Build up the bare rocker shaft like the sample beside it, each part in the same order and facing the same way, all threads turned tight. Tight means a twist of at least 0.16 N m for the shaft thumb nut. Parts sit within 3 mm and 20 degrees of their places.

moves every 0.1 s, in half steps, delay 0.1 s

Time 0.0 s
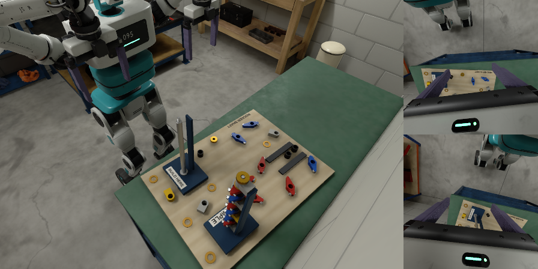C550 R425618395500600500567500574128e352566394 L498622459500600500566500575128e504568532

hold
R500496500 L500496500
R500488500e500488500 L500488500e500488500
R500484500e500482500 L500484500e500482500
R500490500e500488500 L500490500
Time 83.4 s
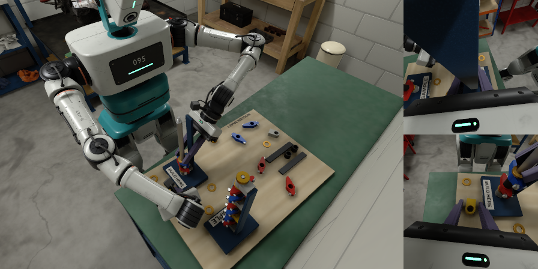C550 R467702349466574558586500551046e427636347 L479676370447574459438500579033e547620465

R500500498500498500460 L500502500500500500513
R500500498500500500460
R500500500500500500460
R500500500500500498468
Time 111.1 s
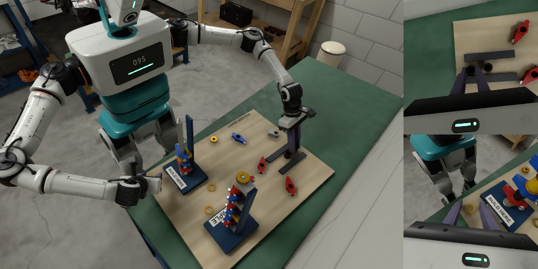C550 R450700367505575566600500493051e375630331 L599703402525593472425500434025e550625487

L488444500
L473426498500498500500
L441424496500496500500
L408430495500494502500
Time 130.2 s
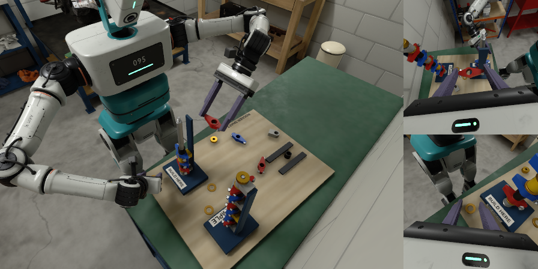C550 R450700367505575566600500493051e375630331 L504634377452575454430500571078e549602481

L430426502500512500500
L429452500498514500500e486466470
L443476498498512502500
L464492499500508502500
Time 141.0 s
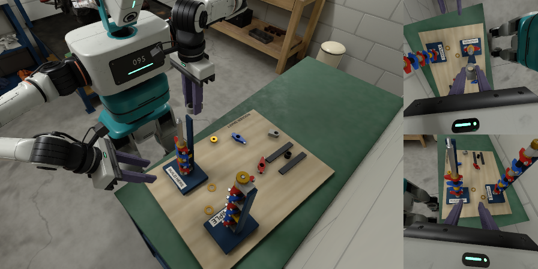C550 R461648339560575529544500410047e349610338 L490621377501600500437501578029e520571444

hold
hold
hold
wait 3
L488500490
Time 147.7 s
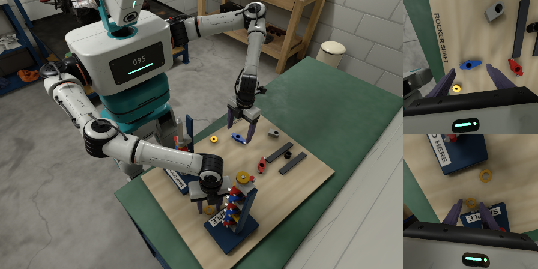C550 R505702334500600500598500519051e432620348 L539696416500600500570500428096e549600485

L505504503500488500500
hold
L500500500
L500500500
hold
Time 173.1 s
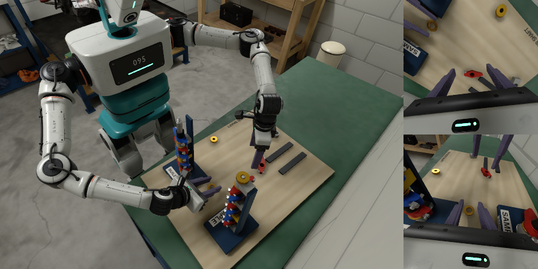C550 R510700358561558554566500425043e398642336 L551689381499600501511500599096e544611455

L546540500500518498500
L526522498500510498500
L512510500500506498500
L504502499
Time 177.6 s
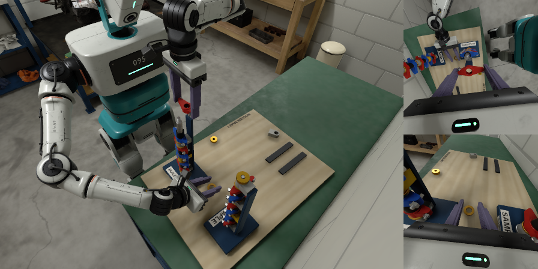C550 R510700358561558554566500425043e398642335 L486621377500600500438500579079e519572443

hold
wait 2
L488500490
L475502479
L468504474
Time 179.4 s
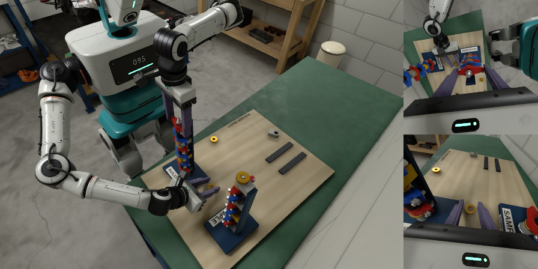C550 R509702358562557553565500424043e396643336 L480636372500600500438500579079e517577437

R500506500500500500460 L500510500500500500513
R500502500500500500460 L500502500
R500502500500500500460
R500502500500500500463
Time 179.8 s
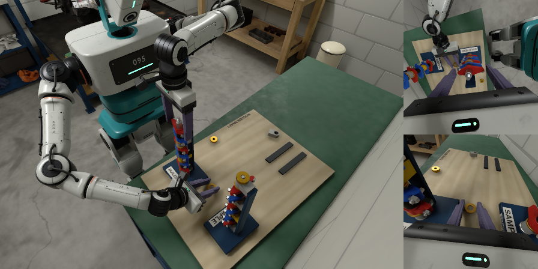C550 R509703358562557553565499424033e396643336 L480638372500600500438500579092e518578436

R500500500 L502500502
R500488500 L511496509
R498470498 L525490519
R495442497500498500500 L541484531
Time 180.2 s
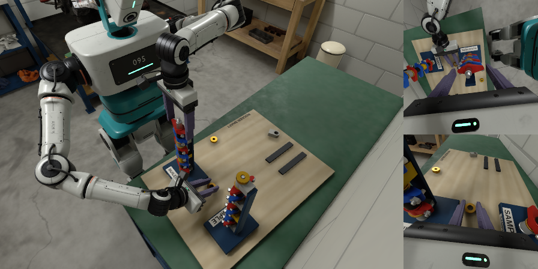C550 R509701358562557553565500424032e396643336 L482637373500600500438500579092e519578437

R489420493500496500500 L554482541500498500500
R473404482500492500500 L565498545497486505500
R453398470502486500500 L571518545493472507460
R443394470502486500500e468448486 L579542541490454512460e565524590
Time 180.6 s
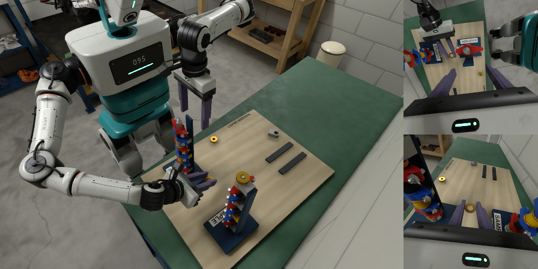C550 R505683355560557555568499427032e392635333 L494636382498600497433501574092e528578448

R442394476500486500500e464448489 L586558540486442514460
R441392486500488502500e463452493 L590566540482438513500
R441390496502488502500e465450495 L592568539479436509460
R442390502502488500500 L592566539479436507479
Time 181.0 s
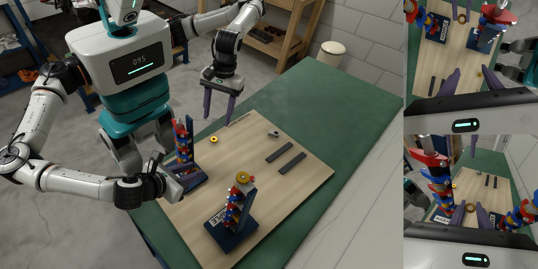C550 R492660351555558561574500433032e384624330 L513649391493598483408500539056e542585470

R443390510500486500500 L594566539478436505500
R450388521500480500500 L596564539478436501500
R458392534500474500500 L599566541480436499500
R471404540502470500500 L601566540479436495500e498542583
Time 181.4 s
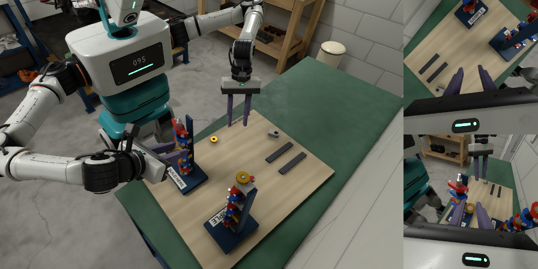C550 R480635354547557567582499443032e378614330 L534663400503594465400500491045e548597494

R484422543502468500500 L601564542479436493500e492540574
R491448534500474500500 L601564542479436491500e491538562
R497468523500484500500 L603564546480436489500
R499484510 L603562546482436484500
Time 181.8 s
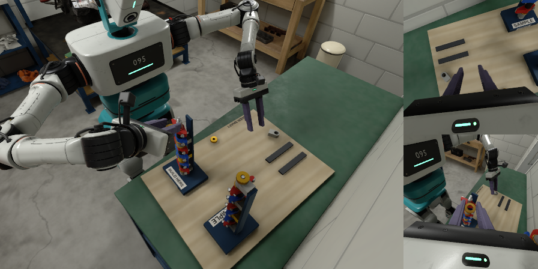C550 R477621362532558575592500461032e386607330 L556678409526587458416499446045e546606510

L602562548486436484500
L593556545488442484500
R500502500 L578546539490450483500
L556532526494464487500
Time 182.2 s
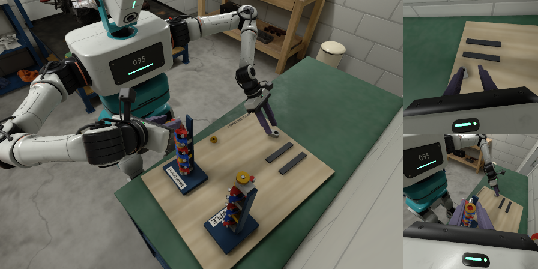C550 R477619362531557576593500462032e388607331 L576691419553578467447500415045e546614513

L537520517497478492500
L518508510497488496500
L505502503
hold
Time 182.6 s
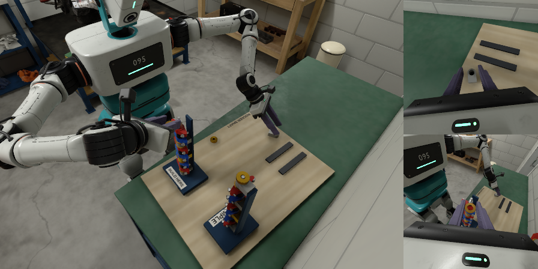C550 R477619363531557576592500462032e388607331 L583695423561574473461499408045e547616510

hold
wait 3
R509500521500498502500
R518502540
R523502549
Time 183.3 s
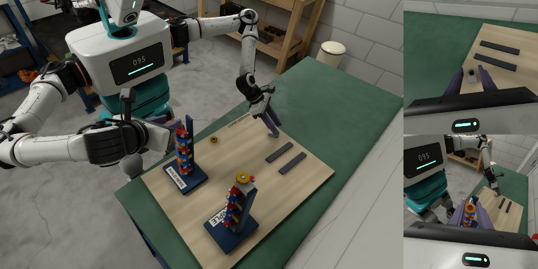C550 R477619364531557576593500462032e388607331 L583695423562574473461500408045e547616510

R520504544
R512514527
R503524510
R500524500e494502499
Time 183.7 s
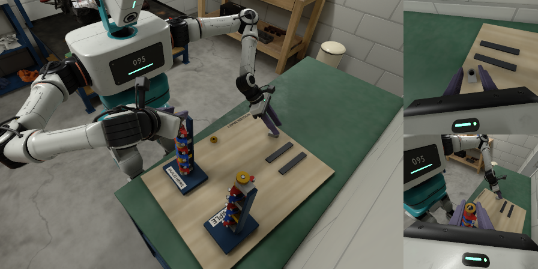C550 R481621373530557576593500463032e391607331 L583695423561574473461499408045e547616510

R500520498e494502499 L500502500e501494496
R500516498 L500514500502502500500
R500518500 L498526500502504500500
R500528500 L498534500500504500500
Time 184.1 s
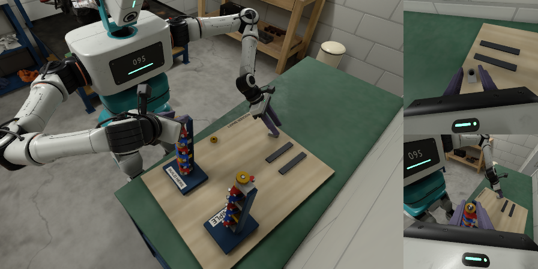C550 R481626373530557576593500463032e389609331 L583696423561574473460500408045e547615509

R500534500 L500530500
R500524500 L500520500
R500510500500500500514 L498510500500500500460
R500504500 L500502500500500500460
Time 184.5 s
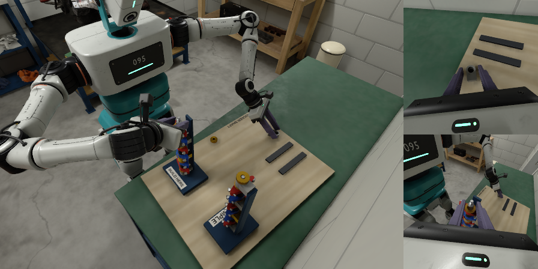C550 R481631373530557576593500463032e389611330 L583702423561574472459500409045e548618508

L500500500500500500460
hold
hold
L500500500500500500471
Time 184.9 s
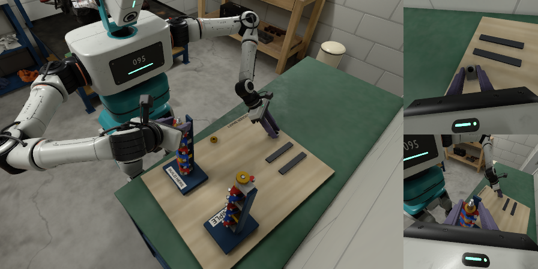C550 R481632373530557576593500463046e389612330 L583702423561574472459500409029e548618508

R500498498 L500498500
R497490492 L500486500
R494478483 L500466500
R488464471 L495442495500506500500
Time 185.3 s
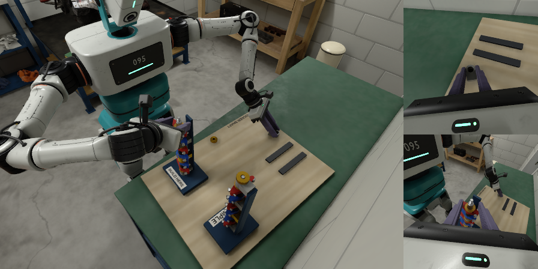C550 R481631372530557576593500463046e388611330 L583700423561574472459500409029e548618508

R482454460498502500500 L484424488500514500500
R475456449496514501500 L466412474500530500500
R470464444492526503500 L446408459502548500500
R463478441489540508500 L432406449502558500500e483480539
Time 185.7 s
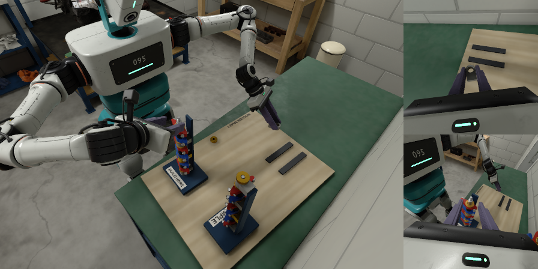C550 R477622362535559573590500456046e386608330 L577683419555575463444500417029e545614515

R459488439487550510500e407478511 L428404448500560500500e488480528
R457494439487554510500e405480515 L422408448500562500500e489484520
R457494441488552512500 L416410449500564500500e495482507
R462496447490548512500 L412416450500562500500
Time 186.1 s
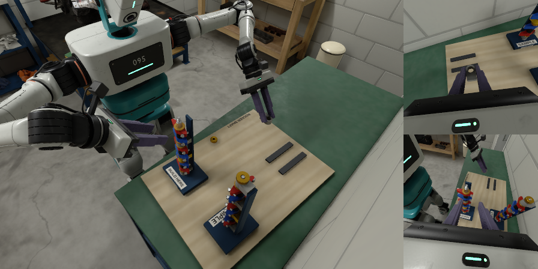C550 R468619349554568550568500426046e367603332 L561663407533575442413500451029e542610521

R467496452493540511500 L408420450500562500500
R475496467495528509500 L402424451500562500500
R485498480497516505500 L398426452500562502500
R493500491498508502500 L395432454500562502500
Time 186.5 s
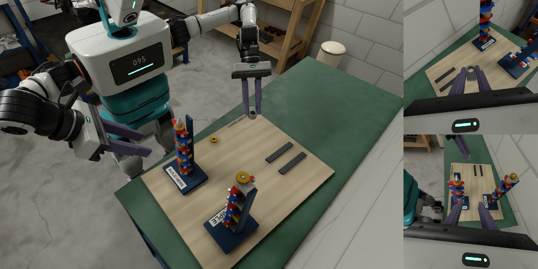C550 R461618340560574531546500411046e356602336 L540645396504575434400501495029e543605517

L391438455498562500500e511460438
L389442455498560500500e510460428
L387444459500560502500e507462418
L386450462500558502500
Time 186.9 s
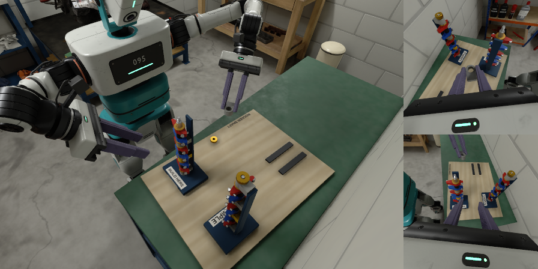C550 R461618340560574529544500410046e355601336 L517631387474575439408500540029e546596503

L389452461498556500500
L402460467498548500500
L420468475500540502500
L445476483500528502500
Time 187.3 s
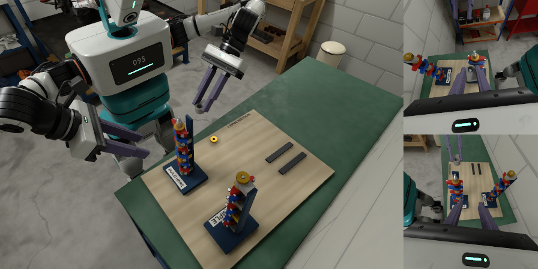C550 R461618339560574529544500410046e355602336 L494622379452575454430500572029e546590483

L468486490498516500500
L485492496498506500500
hold
hold
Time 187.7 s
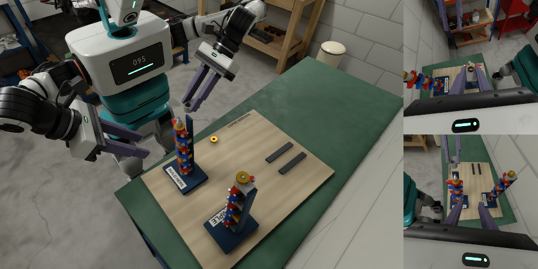C550 R461618340560574529544500410046e355602336 L488619377447574459439500579029e544589474

L502500500500500500500
hold
hold
hold
L486502488
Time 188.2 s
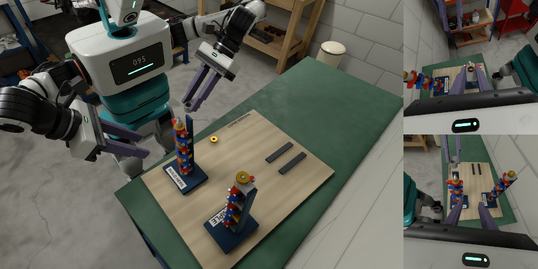C550 R461618340560574529544500410046e355602336 L488619377447574459439500579029e544589474

L472504476
R500500498 L466504471
L470506472e486484470
L481514482e492492483
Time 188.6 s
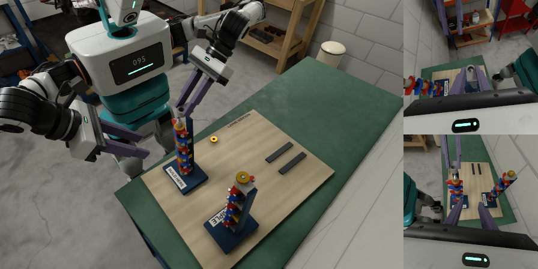C550 R461618339560574529544500410046e355602336 L482620372447574459439499579029e543588469

L495522495
L500524502500500500500
L502518502
L500518500
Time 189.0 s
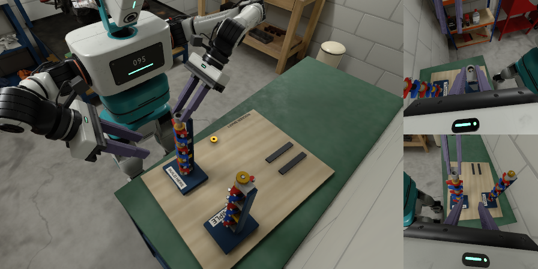C550 R461618339560574529544500410046e355602336 L481624371447574459439500579029e542588467

L500518500
L500516500
L500512500
L500514500
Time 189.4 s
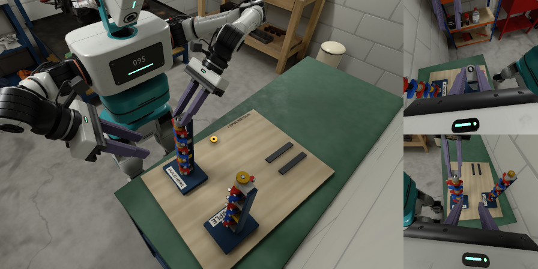C550 R461618339560574529544500410046e355602336 L481628371447574459439500579029e543590467

L500516500
L500512500
L502506500500500500513
hold
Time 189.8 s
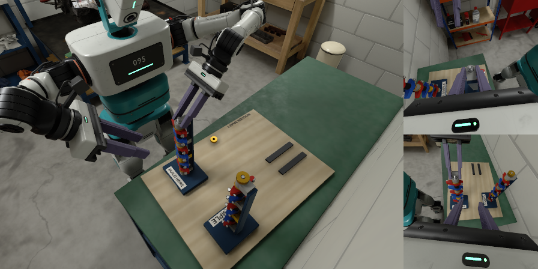C550 R461618339560574529544500410046e355602336 L481630371447574459439500579029e543591467

hold
L500504500
hold
L500500500
L502498502
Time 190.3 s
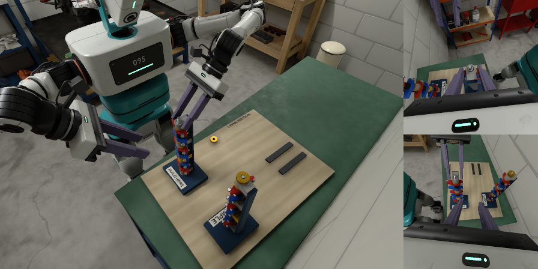C550 R461618339560574529544500410046e355602336 L481631371447575459439500579042e544591467

L509496507
L520492515
L536486527
L548484538
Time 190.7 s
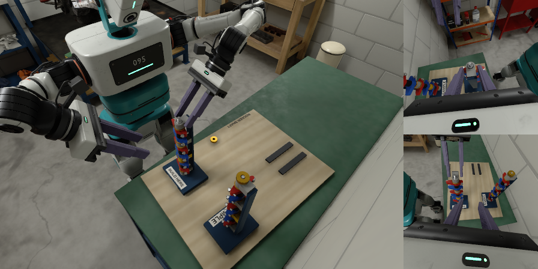C550 R461618339560574529544500410046e355602336 L484630373447574459439500579042e544592469

L553502545503492495500
L549528546509482491506
L541562545514470484500e501490552
L534590544520460481500e496480543
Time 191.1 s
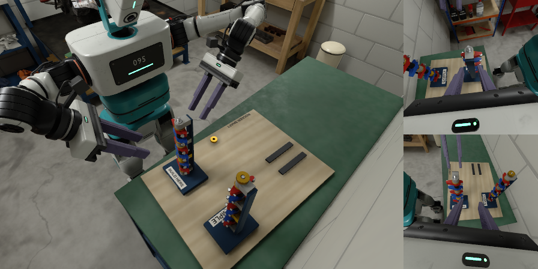C550 R461618339560574529544500410046e355602336 L495632382455578458431500573042e547593480

L533602546525454480500
L533606548528452482500
L531606550528452484500
L528606553529452488500
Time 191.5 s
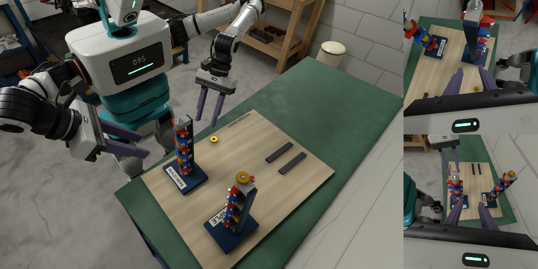C550 R461618339560574529544500410046e355602336 L502655393480591462411500545048e546589487

L528604553531452490500e496490468
L528604553531454492500e494494456
L526600553532454496500e498506454
L521596552530456498500e502518455
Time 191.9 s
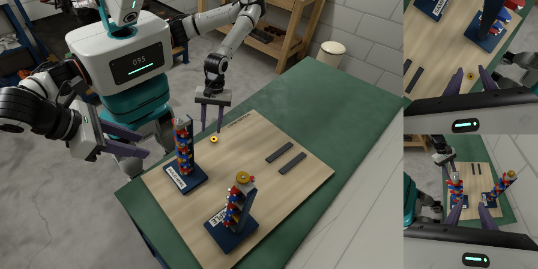C550 R461618339560574529544500410046e355602336 L508678404497598480401500512048e545588481

L518582544526462498500e503520461
L513564535520470501500e502520471
L508542525514478502500
L504526516508486501500
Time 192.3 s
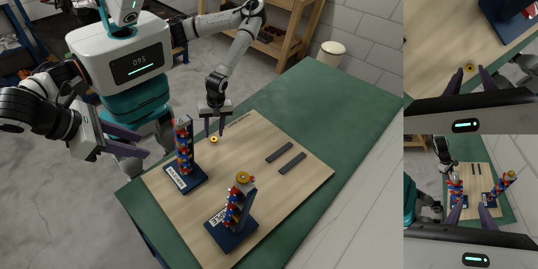C550 R461618339560574529544500410046e355602336 L511694413500600498401500485048e545592473

hold
L500502500
hold
L500500500
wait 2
L500514500e506520499
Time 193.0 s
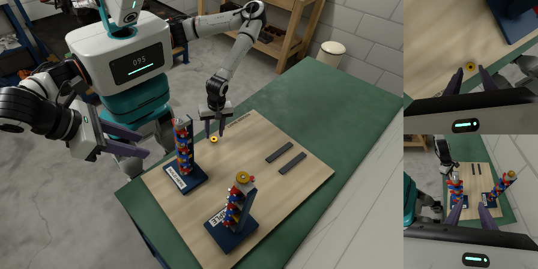C550 R461618339560574529544500410046e355602336 L512697415500600500402500481048e546594471

L500528500e510536499
L502534500e507534495
L502530500
L500520500
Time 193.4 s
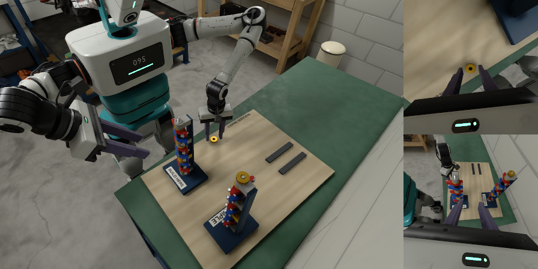C550 R461618339560574529544500410046e355602336 L512701415500600500402500481048e547599471

L498510500500500500460
L500504500500500500460
L500500500500500500460
hold
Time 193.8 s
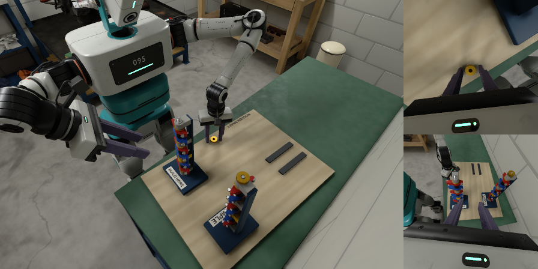C550 R461618339560574529544500410046e355602336 L512704415500600500402500481048e547601470

L500500500500500500469
hold
L500498500
L500486500
L500468498
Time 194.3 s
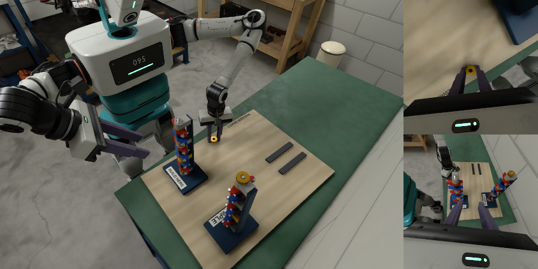C550 R461618339560574529544500410046e355602336 L512704415500600500402500481030e547601470

L494444497500496500500
L485424496500492500500
L464412487500480500500e483450494
L442408478500468500500e474442471
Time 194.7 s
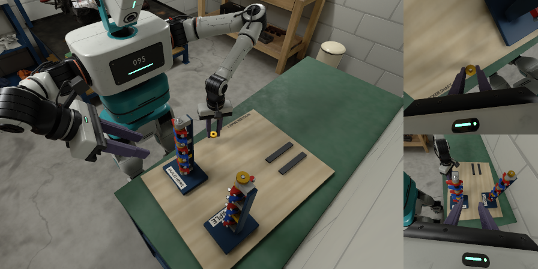C550 R461618339560574529544500410046e355602336 L510693414500600500402500478030e546596473

L432408473502462500500e468440462
L429408472500462500500e462442461
L427408472500460502500e457442464
L427406470500458502500
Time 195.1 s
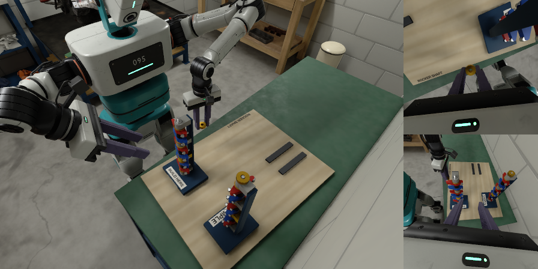C550 R461618339560574529544500410046e355602336 L497673409501600500412501453030e539583466

L427408468500456500500
L424412464500452500500
L424416460500448502500
L429418455500446502500
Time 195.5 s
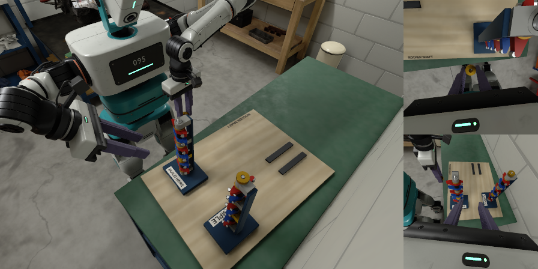C550 R461618339560575529544500410046e355602336 L480653401501600500432501427030e527570457

L444422445500442500500
L462426433498440500500
L487432421498442500500
L506438416500444500500
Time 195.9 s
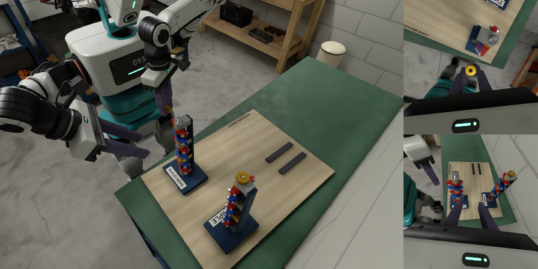C550 R461618339560575529544500410046e355602336 L468635390500600501469501405030e512561450

L515448423500450500500
L517458435498460500500
L514470454498474500500
L510482472498484498500
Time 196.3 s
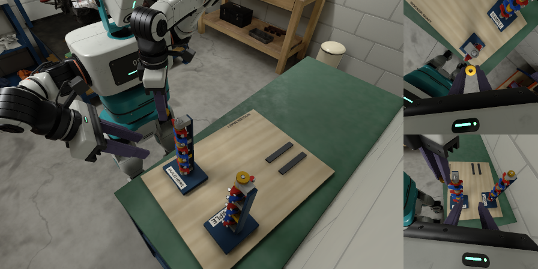C550 R461618339560575529544500410046e355602336 L470623373500600501506501400030e501561441

L504494487498492498500
L501498496
hold
hold
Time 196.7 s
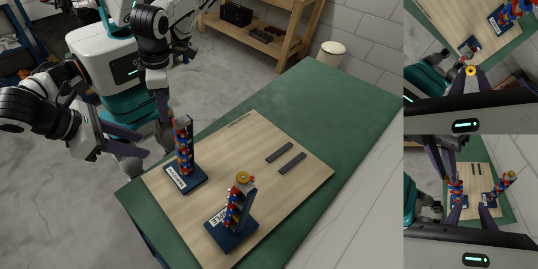C550 R461618339560574529544500410046e355602336 L471621370500600500514500401030e499562439

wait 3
L518502501
L537502505
L545502506
L541504506
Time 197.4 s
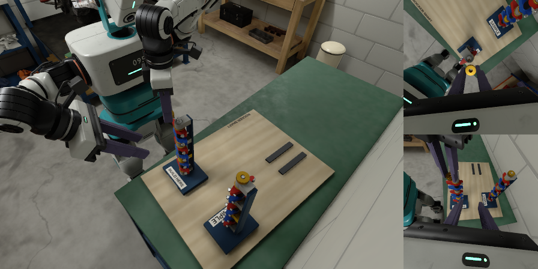C550 R461618339560574529544500410046e355602336 L475621370500600500514500401030e501562440

L525504503
L506504501
L500506500
L500510500
